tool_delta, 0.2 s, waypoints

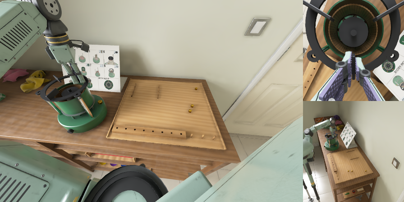R -324 271 399, -6 100 -1, -41 -2 91, 6. Base. Head -28 46. Camera 507, 0 72 69, 100 0 0

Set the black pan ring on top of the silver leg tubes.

R500500505500502500494 B500500500
